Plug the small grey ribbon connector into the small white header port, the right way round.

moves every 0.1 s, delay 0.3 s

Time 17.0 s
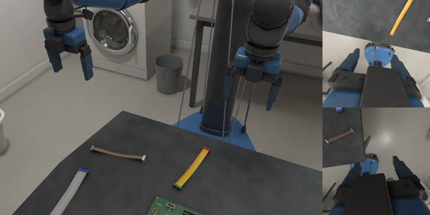C539 R444606420500600500408500538094e489565483 L559606389500600500408500538094e600573453

hold
B501500497
B503501488
R500500500 B505502476
B507503464
B510503453
B512503444
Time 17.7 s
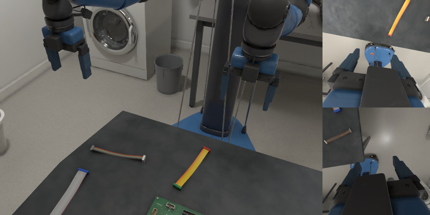C539 R443606421500600500408500540094e489565484 L557606389500600500408500540094e599573453

B514504436
B515504431
B516505426
B516505424
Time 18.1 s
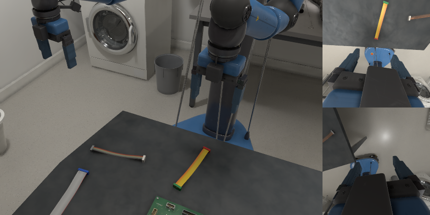C539 R427606439500600500416500554094e484565492 L536606388500600500416500554094e588573446

B516505424
B516504427
B515504430
B514504436
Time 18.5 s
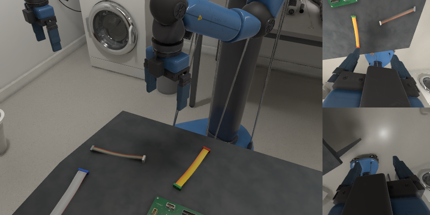C539 R412606467500600500430500572094e479565506 L505606394500600500430500572094e570573437

B512504444
B510503453
B507502464
B505502476
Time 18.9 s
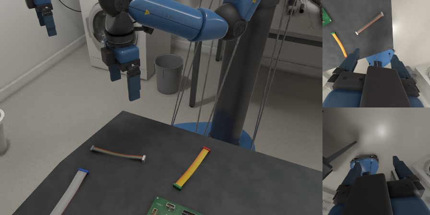C539 R403606496500600500446500584094e476565520 L479606404500600500446500584094e551573434

B503501488
hold
hold
hold
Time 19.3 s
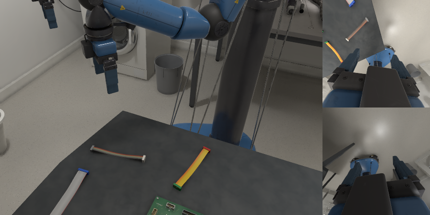C539 R401606510500600500455500589094e477565528 L468606411500600500455500589094e541573433

hold
hold
L499501498500503500490
L498502496500507500479
L497504493500511501500
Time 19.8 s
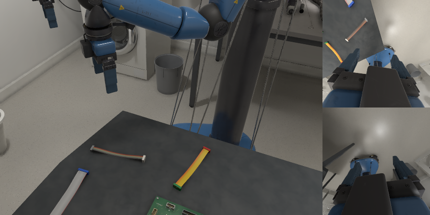C539 R401606510500600500455500589094e477565528 L468606411500600500455500589094e541573433

L496506491500514501469
L495508489499516501500
L495511487499517501477
L494515485500517501500
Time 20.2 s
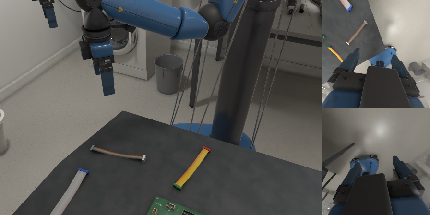C539 R401606510500600500455500589094e477565528 L467607410499600500462500592094e540573433

L492518483500517501490
L491522481500517501500
L491527479500517501489
L491532479499515501500
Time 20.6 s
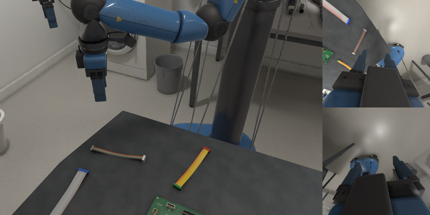C539 R401606510500600500455500589094e477565528 L465613404498600500489500599053e539572431

L491535480499513501500
L492532483500509501500
L494529486500505501500
L496524490
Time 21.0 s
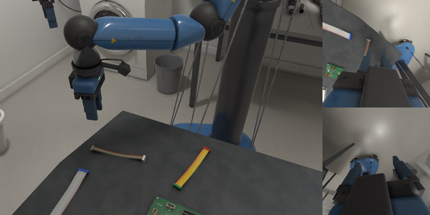C539 R401606510500600500455500589094e477565528 L461623396497600501512499599032e535570427

L498519494
L499514496
L499509498
L499504499
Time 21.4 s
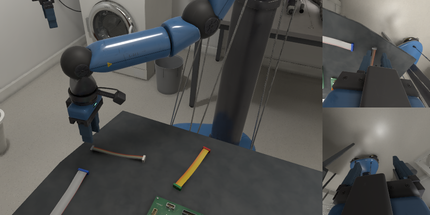C539 R401606510500600500455500589094e477565528 L458638389497600501524499597032e530566423

hold
hold
hold
L500500500500501500500
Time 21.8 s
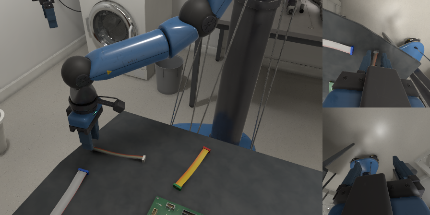C539 R401606510500600500455500589094e477565528 L457642388496600501523500597032e529565422

hold
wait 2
L501505500
L501510501
L501512501
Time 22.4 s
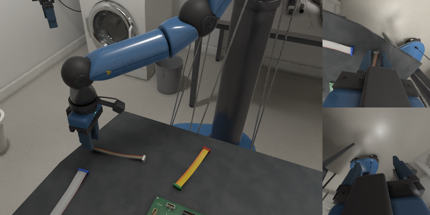C539 R401606510500600500455500589094e477565528 L457643388496600501524500597032e529565421

L500510500500500500494
L500506500
L500502500
L500501500
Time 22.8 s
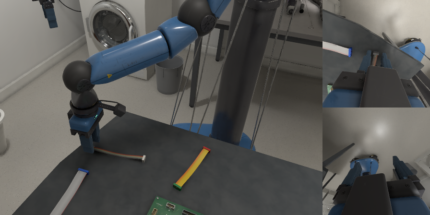C539 R401606510500600500455500589094e477565528 L457646388496600501524500597032e528564421

hold
L500499500
L500499500500500500475
hold
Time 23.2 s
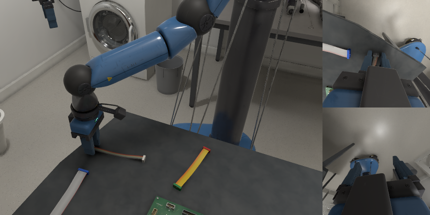C539 R401606510500600500455500589094e477565528 L457648388496600501524500597026e527564421

hold
hold
hold
hold
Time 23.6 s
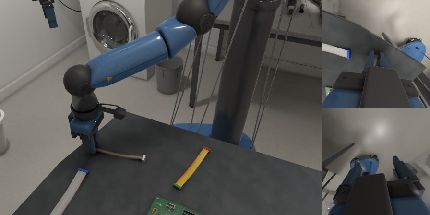C539 R401606510500600500455500589094e477565528 L457648388496600501524500597016e527564421

L505493496500499500500
L510487491500497500500
L516487485500491500500
L520489482500485500500
L520492481500483500500
L520494481500482499500
